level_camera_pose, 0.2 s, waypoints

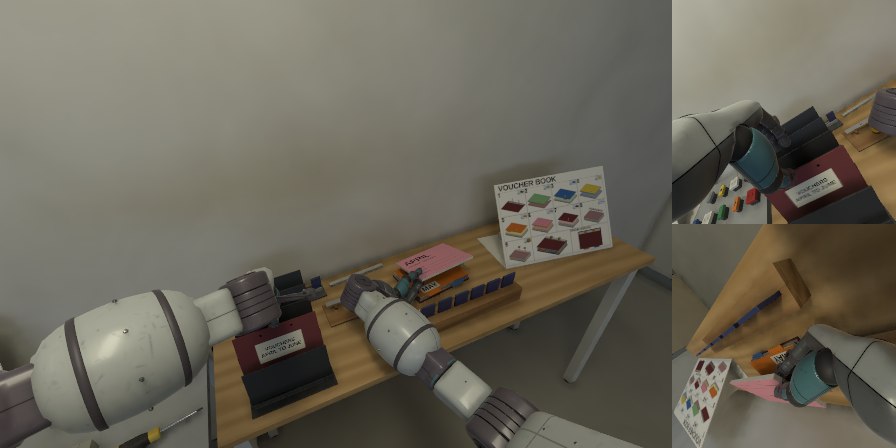R 191 736 761, 73 -13 67, 19 98 -2, 3, tips 22 42 154, 35 64 156, 11 67 154. L -215 565 513, -7 98 19, 35 21 -91, 41, tips 22 -28 153, 33 -88 154, 9 -89 154. Base. Camera 822, -6 55 83, 99 10 0
R548684440573487567519598498003t500500500i500500500m500500500 L446641378493598519535521409041t500500500i500500500m500500500 B500500500

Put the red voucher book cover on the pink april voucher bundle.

R547684441573486567519598499000t507535486i495485494m497488494 L446643379492598520534521408039t500498500i500501500m500501500
